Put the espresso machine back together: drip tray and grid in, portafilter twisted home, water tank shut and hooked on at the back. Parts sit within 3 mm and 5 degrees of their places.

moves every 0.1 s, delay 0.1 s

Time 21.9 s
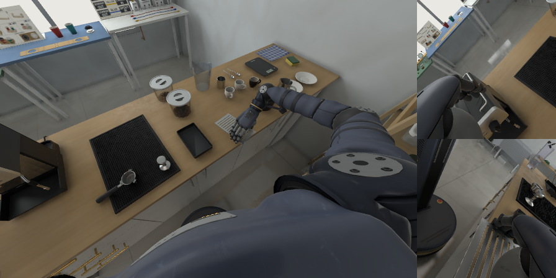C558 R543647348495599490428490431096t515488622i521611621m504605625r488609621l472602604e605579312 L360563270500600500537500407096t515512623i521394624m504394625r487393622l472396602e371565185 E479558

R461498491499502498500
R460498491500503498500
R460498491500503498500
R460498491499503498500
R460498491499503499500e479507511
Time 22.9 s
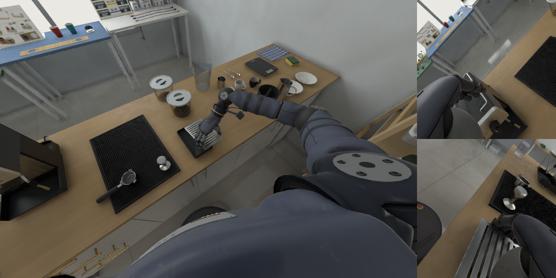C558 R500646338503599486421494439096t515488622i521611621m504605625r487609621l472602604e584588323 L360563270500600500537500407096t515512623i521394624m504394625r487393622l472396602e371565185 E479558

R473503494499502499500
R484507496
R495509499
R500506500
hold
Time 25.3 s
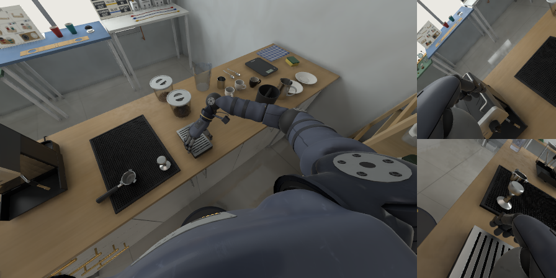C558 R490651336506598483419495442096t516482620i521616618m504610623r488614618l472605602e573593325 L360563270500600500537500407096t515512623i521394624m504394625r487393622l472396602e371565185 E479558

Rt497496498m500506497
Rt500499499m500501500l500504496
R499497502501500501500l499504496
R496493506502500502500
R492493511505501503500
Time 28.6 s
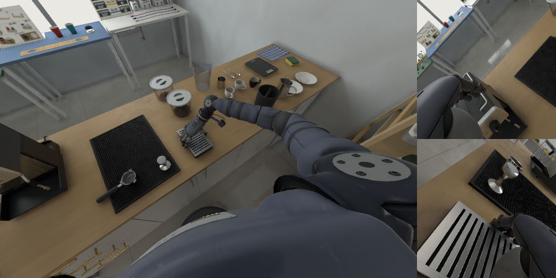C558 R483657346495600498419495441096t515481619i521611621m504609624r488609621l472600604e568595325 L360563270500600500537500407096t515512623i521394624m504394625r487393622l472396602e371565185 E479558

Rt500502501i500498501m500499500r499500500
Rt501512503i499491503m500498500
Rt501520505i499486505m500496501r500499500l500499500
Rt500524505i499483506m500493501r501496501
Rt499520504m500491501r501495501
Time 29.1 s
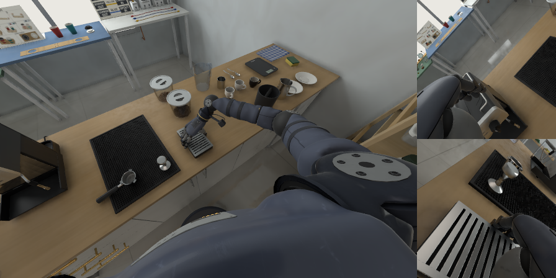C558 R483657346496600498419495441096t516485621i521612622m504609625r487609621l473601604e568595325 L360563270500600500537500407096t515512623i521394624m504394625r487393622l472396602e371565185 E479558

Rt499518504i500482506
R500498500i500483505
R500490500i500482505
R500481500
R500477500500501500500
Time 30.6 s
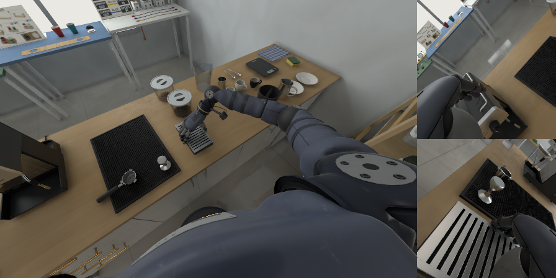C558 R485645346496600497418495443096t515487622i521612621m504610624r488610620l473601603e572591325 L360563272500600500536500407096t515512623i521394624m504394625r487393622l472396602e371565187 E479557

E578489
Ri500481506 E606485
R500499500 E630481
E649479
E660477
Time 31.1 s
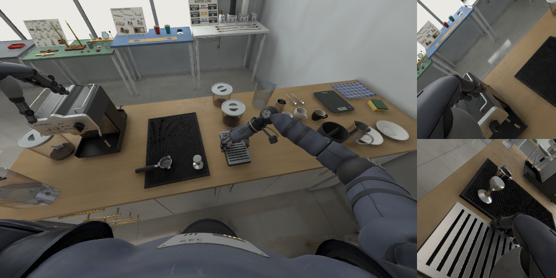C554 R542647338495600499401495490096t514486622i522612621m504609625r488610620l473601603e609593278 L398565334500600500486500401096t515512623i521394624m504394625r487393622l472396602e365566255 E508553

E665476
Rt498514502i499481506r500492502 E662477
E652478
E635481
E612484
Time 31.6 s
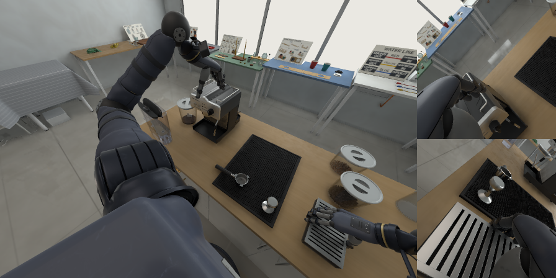C547 R610649266496600504429495570096t515486622i522612621m504609625r488609620l473601603e606595176 L514567374500600500415500448096t515512623i521394624m504394625r487393622l472396602e432569349 E559546

E584488
E552493
hold
hold
hold
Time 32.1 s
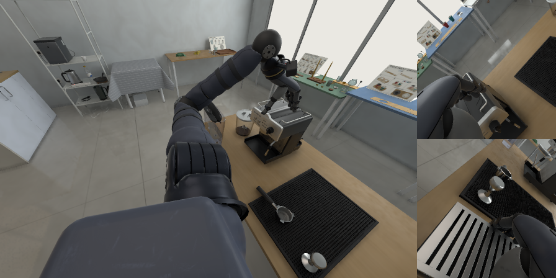C544 R616650224498600505459495591096t515486622i522613621m504609625r488609620l473601603e580596142 L565568359500600500402500482096t515512623i521394624m504394625r487393622l472396602e480570365 E580543

Rt497513502i499479506
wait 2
R500494501500506500500i499482505r500492503e500496495
R501488503500512500500e499494490
R501484504500515500500e498494489
R502482504500516500500i500481506r501489503e497494489
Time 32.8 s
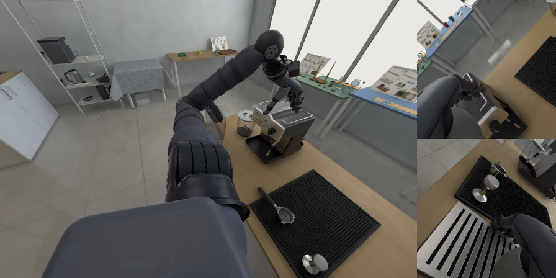C544 R616649224498600504465495594096t515486622i521612621m504609625r488609621l473601603e579595139 L566568359500600500402500483096t515512623i521394624m504394625r487393622l472396602e481570365 E580543

R502481504501517500500e497493489
R502483504501518500500
R501485504500518500500
R502485504500518500500
R502487505500518500500
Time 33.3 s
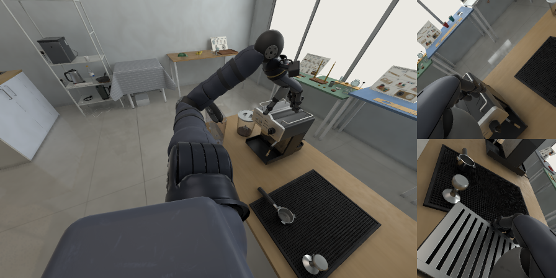C544 R617639226500600505500495600096t516486622i522612622m504609625r488609621l473601603e577591133 L566568359500600500402500483096t515512623i521394624m504394625r487393622l472396602e481570365 E580543

R501489504500518500500
R501490504500518500500
R502492504500518500500
R502493505500518500500
R501493505500517500500
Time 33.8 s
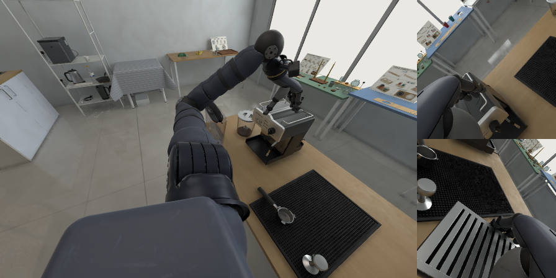C544 R618633228501600505531495595096t516486622i522612622m504609625r488609621l473601603e577590131 L566568359500600500402500483096t515512623i521394624m504394625r487393622l472396602e481570365 E580543

R501493505500517499500
R501494504500518500500
R501494504500518500500
R502494505500518500500
R502494505500518500500
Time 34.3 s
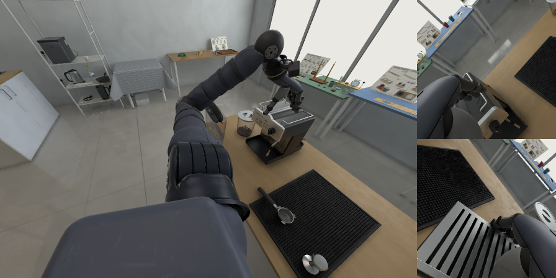C544 R619630231503600504564495577096t516486622i522612622m504609625r488609621l473601603e577593134 L566568359500600500402500483096t515512623i521394624m504394625r487393622l472396602e481570365 E580543

R502493505500518500500e506503513
R502493504499518499500t495514502i499480506m500490501r501489503
R501493504499517499500
R501493505500517500500
R502494505500518500500
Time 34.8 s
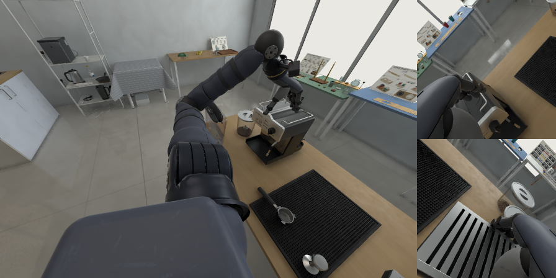C544 R620627233505600503586495551096t516486622i521612622m504609625r488609621l473601603e580596142 L566568359500600500402500483096t515512623i521394624m504394625r487393622l472396602e481570365 E580543

R502494504500518500500
R502494504500518500500
R501493505499518500500
R501493505499517500500
R502495505500517500500
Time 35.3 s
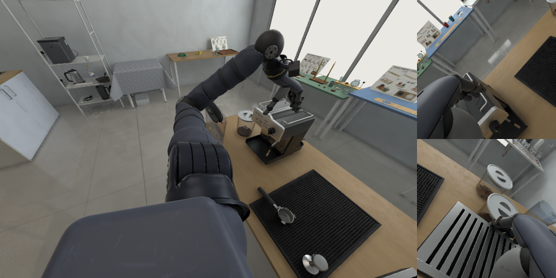C544 R621624236505600501598495518096t516486622i521612622m504609625r488609621l473601603e583599153 L566568359500600500402500483096t515512623i521394624m504394625r487393622l472396602e481570365 E580543

R502496505500518500500e506499523
R501497505499518500500
R501499504499517500500
R502501504500517500500
R502502505500518500500e502499522
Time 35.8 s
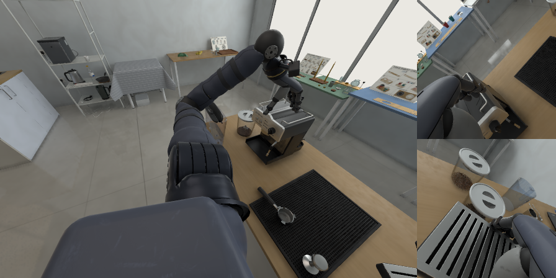C544 R623622238505600499599495485096t516486622i521612622m504609625r488609621l473601603e585599166 L566568359500600500402500483096t515512623i521394624m504394625r487393622l472396602e481570365 E580543

R501503506500518500500e511484517
R502504505500517500500e520465511
R503504503499517500500e520460511
R502504503499517500500e515464514
R501504503500514500500e510474514
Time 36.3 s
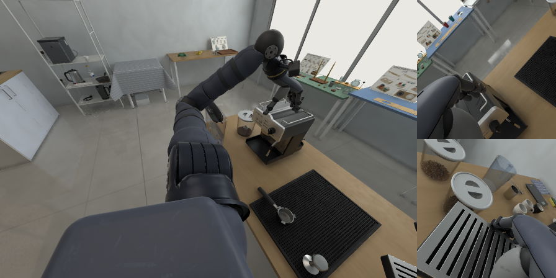C544 R624624241504600498588495453096t516486622i521612622m504609625r488609621l473601603e591588174 L566568359500600500402500483096t515512623i521394624m504394625r487393622l472396602e481570365 E580543

R501502502500510500500e505485510
R500500501500506500500t494515502i500479506m501490501
hold
hold
hold
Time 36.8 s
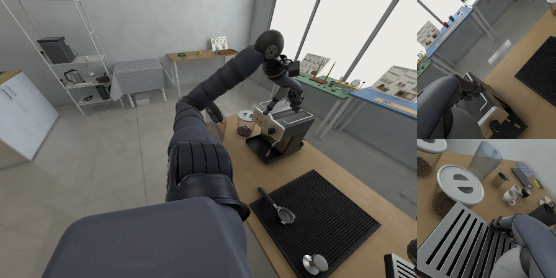C544 R624626242504600497579495438096t515486622i522612622m504609625r488609621l473601603e594581179 L566568359500600500402500483096t515512623i521394624m504394625r487393622l472396602e481570365 E580543

B499500506
R500499500 B497500516
B495500528
R498498502 L497500501 B494500538
B492500548
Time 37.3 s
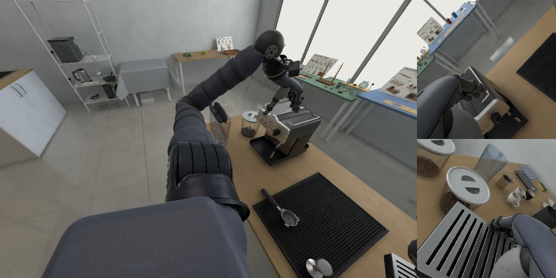C544 R624626242504600497579495439096t515486622i522612622m505609625r488609621l473601603e593581179 L566568359500600500402500483096t515512623i521394624m504394625r487393622l472396602e480570365 E580543

L497500501 B490499557
B489499564
Rt496515502r500489503 B488499569
R499499500 B487499573
R499499500500499500500 L499499500 B487499576
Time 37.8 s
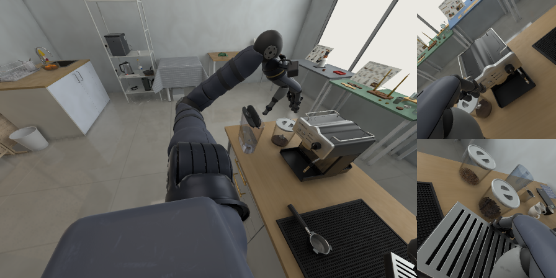C544 R624626242504600497579495439096t515486622i522612622m505609625r488609621l473601603e594581179 L566569359500600500402500483096t515512623i521394624m504394625r487393622l472396602e480570365 E580543

B487499577
B487499577
B487499574
B488499570
B489499564
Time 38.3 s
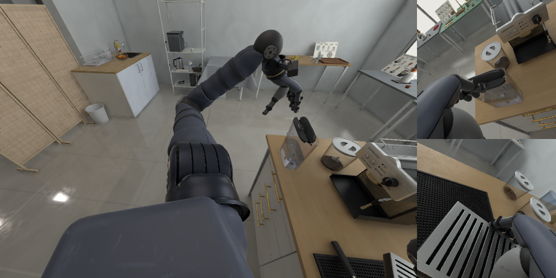C544 R624626242504600497579495439096t515486622i522612622m505609625r488609621l473601603e594581182 L566568359500600500402500483096t515512623i521394624m504394625r487393622l472396602e476570364 E580543

B490499557
B492499548
L501499498 B493499539
B495500529
R501499498 L501500498 B497500518
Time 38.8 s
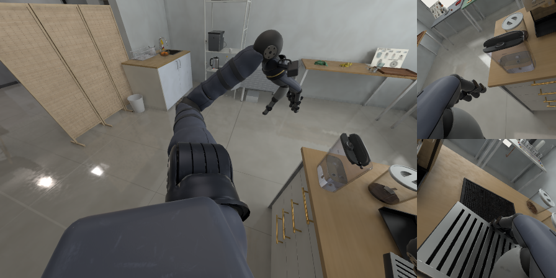C544 R624626242504600497579495439096t515486622i522612622m505609625r488609621l473601603e594581179 L566568359500600500402500483096t515512623i521394624m504394625r487393622l472396602e481570365 E580543

L502500498 B500500508
R501500498500501500500 B506500511
B516500526
B527501544
R502501504t497515502r501490503 L502502504 B536502557
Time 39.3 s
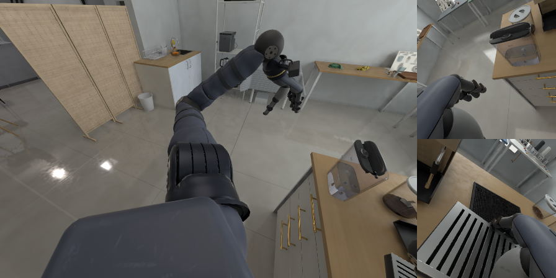C544 R625626242504600497579495439096t515486622i522612622m504609625r488609621l473601603e595581180 L566568359500600500402500483096t515512623i521394624m504394625r487393622l472396602e482570366 E580543

B540502563
B539502561
B535502555
L496498498 B528501544
R497497498 B518500527
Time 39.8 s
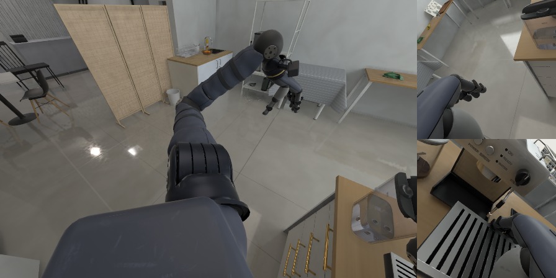C544 R624626242504600496579495439096t515486622i522612622m505609625r488609621l473601603e593581179 L566569359500600500402499483096t515512623i521394624m504394625r487393622l472396602e480570364 E580543

L498498498
R498498497 L499498497
hold
hold
hold
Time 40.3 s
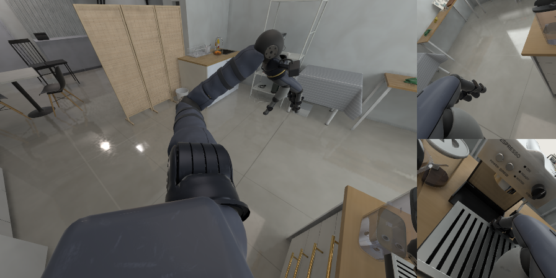C544 R624626242504600496579495439096t516486622i522612622m505609625r488609621l473601603e594581180 L566568359500600500402500483096t515512623i521394624m504394625r487393622l472396602e481570365 E580543

hold
hold
hold
hold
hold
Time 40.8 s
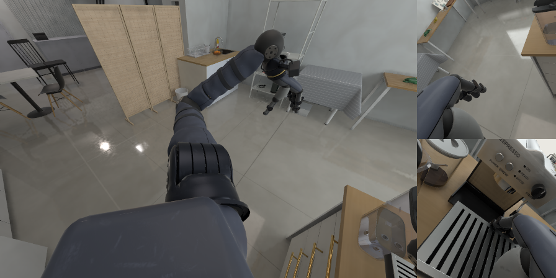C544 R624626242504600496579495439096t516486622i522612622m505609625r488609621l473601603e593581179 L566568359500600500402500483096t515512623i521394624m504394625r487393622l472396602e481570365 E580543

E497500
E483501
E459503
E429506
E400508
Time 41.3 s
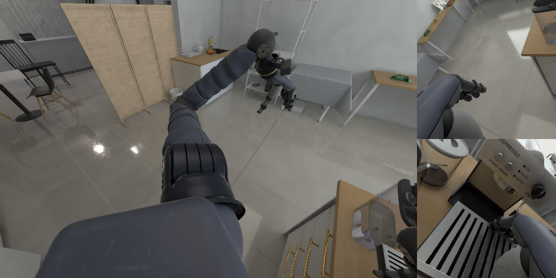C544 R624626247504600497581495442096t516486622i522612622m505609625r488609621l473601603e595581183 L561568361500600500402500479096t515512623i521394624m504394625r487393622l472396602e476570364 E578543

E374510
E355512
E343513
E338514
E341514
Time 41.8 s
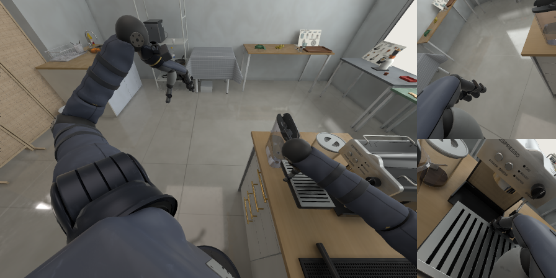C547 R583625323505600500600495508096t516486622i522612622m505609625r488609621l473601603e603580256 L461567370500600500439500421096t515512623i521394624m504394625r487393622l472396602e394568316 E538547

E353513
E372511
E397508
E426506
hold
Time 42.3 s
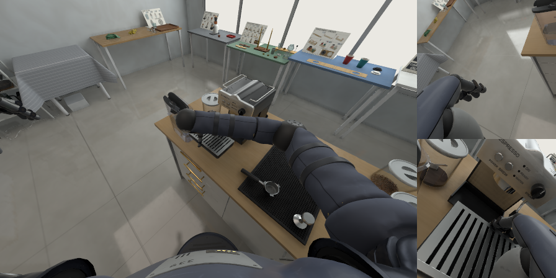C551 R494623354504600504565495575096t516486622i522612622m505609625r488609621l473601603e555579320 L374566303500600500512500401096t515512623i521394624m504394625r487393622l472396602e364567218 E493550

hold
hold
hold
hold
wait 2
R507508507499500501500e509494503
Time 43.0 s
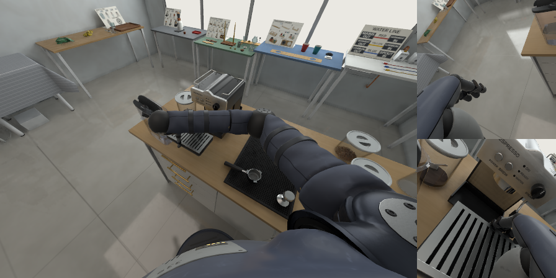C552 R476623352503600504554495584096t516486622i522612622m505609625r488609621l473601603e541578327 L365565284500600500526500404096t515512623i521394624m504394625r487393622l472396602e367567198 E485551

R514517515498500503500e517488506
R520524521497501504500e522491505
R522527524496501505500e524502501
R521528525495501505500e520507499
R517527525495501504500
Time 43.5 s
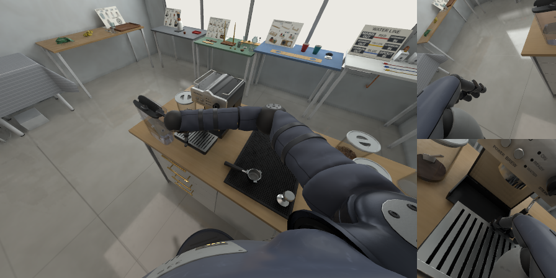C552 R483633360498600500555501584096t516486622i522612622m505609625r488609621l473601603e550576329 L365565284500600500526500404096t515512623i521394624m504394625r487393622l472396602e367567198 E485551

R512525525495500505500
R507523524496500505500e503513496
R503520523496500504500
R501516521497500503500
R498509517
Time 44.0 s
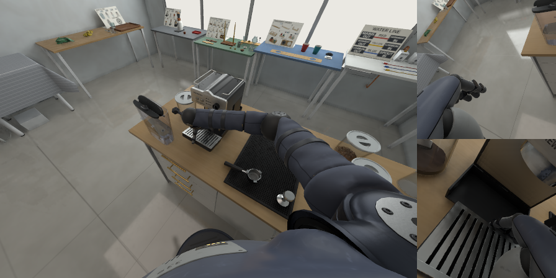C552 R489647374489599490555514583096t516486622i522612622m505609625r488609621l473601603e554582327 L365565284500600500526500404096t515512623i521394624m504394625r487393622l472396602e367567198 E485551

R496504511
R497500506500500500500
hold
hold
hold
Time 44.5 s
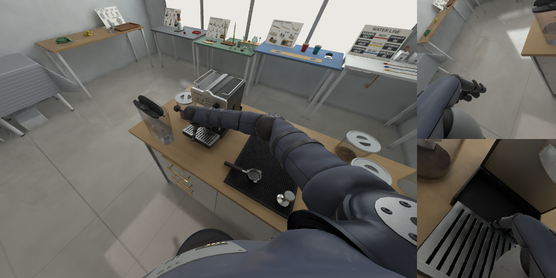C552 R488650379488599489554516582096t516486622i522612622m505609625r488609621l473601603e550582327 L365565284500600500526500404096t515512623i521394624m504394625r487393622l472396602e367567198 E485551

R502499504
R503500509501500499500
R505500511501500498500
R507501511502500498500
R508502512504500497500
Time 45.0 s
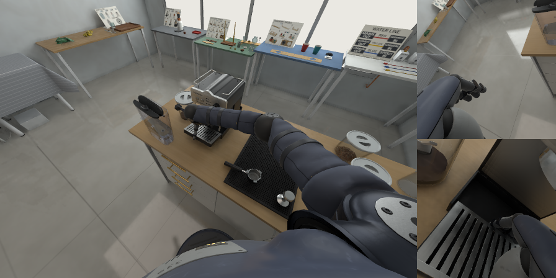C552 R489650383490599490555514582096t516486622i522612622m505609625r488609621l473601603e549582327 L365565284500600500526500404096t515512623i521394624m504394625r487393622l472396602e367567198 E485551

R509503513505500495500
R508503512506500495500
R508503512507500495500m501489502r500490502
R509503513506500495500
R509502512505500497500
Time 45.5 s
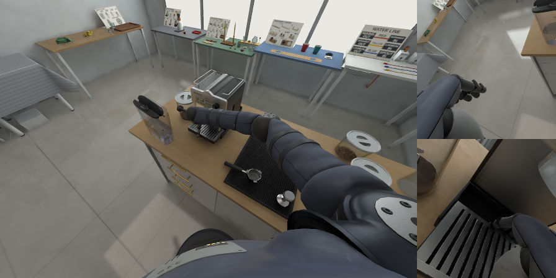C552 R494653391498600500555501583096t516486622i522612622m505609625r488609621l473601603e547583327 L365565284500600500526500404096t515512623i521394624m504394625r487393622l472396602e367567198 E485551

R509501512503500498500
R508501511502500498500
R504502506
R501504502501500500500
hold
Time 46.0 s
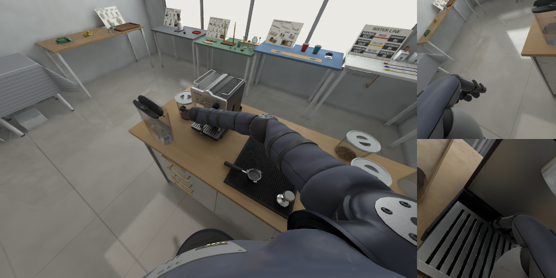C552 R498654396502600504555495583096t516486622i522612622m505609625r488609621l473601603e545583326 L365565284500600500526500404096t515512623i521394624m504394625r487393622l472396602e367567198 E485551

hold
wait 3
R501500500t497511502i500485505m500492501r501493502l500499501
Rt499504501i500495502m500497500r500498501l500500501
Rt500499500i500501500m500501500r500501500l500501499
Rt500498500i500501499m500502499r500502499l500503498
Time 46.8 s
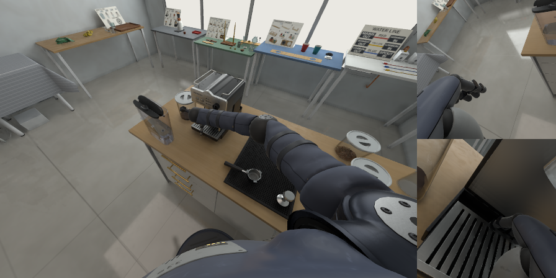C552 R498655396501600505555495583096t516485622i522613621m505609625r488609621l472601604e545584326 L365565284500600500526500404096t515512623i521394624m504394625r487393622l472396602e367567198 E485551

Rt500498499i500502498m500503498r500503498l501500499
R500500499t500499499i500504497m500504497r500503497l499506496
Rt500493495i500510492m500510492r500509493l499513491
Rt497492494i499506495m500506495r500507495l498517488
Rt499496497i499500500m500503498r500504498l498512491
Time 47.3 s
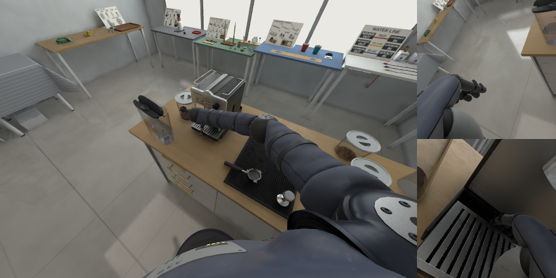C552 R498655396501600505555495583096t516479619i522618617m505615621r488615617l473604603e546584326 L365565284500600500526500404096t515512623i521394624m504394625r487393622l472396602e367567198 E485551

Ri499496503m500499501l499505496
Rt501502501r500499501
Ri500498501
hold
R498498499503498498500
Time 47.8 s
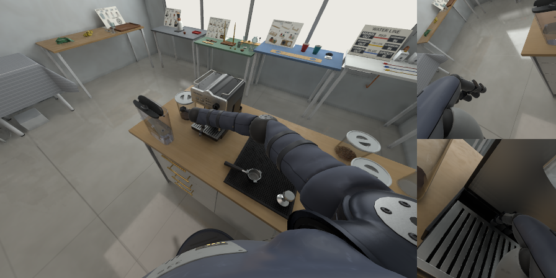C552 R498655396502600505555495583096t515476616i521617617m505618619r488618615l472613596e545584326 L365565284500600500526500404096t515512623i521394624m504394625r487393622l472396602e367567198 E485551

R497496499507495496500
R497494498510492495500e508496502
R496493497511491495500
R496493497511491495500
R496495497511491494500
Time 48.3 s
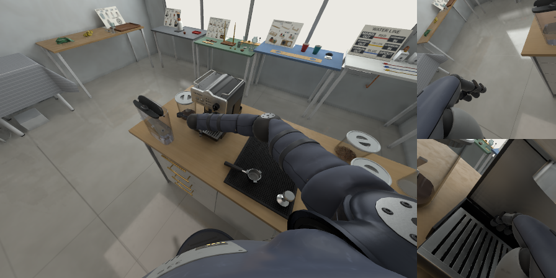C552 R496652396508597521544478587096t515476617i521617617m505618619r488618615l472613596e548583327 L365565284500600500526500404096t515512623i521394624m504394625r487393622l472396602e367567198 E485551

R496495498511491494500
R496495498511492495500
R497495498509493496500
R499497498506495497500
R500498499
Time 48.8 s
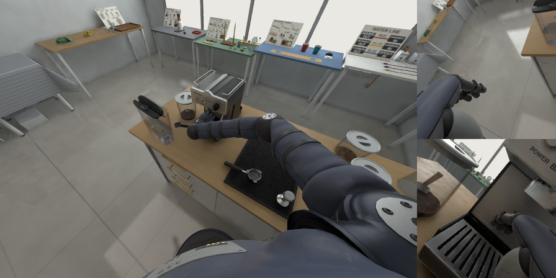C552 R495649395512591541527458586096t515476617i521617617m505618619r488618615l472613596e551583327 L365566284500600500526500404096t515512623i521394624m504394625r487393622l472396602e367567198 E485551

hold
hold
R501500502t500508504i500491505m499491505r500490506l500489508
R503500504t500512506i500488507m499487506r500486506
R505500504t500511506i500488506m500487505r500486505
R505500504i500488503m500488502r500489502l500496502
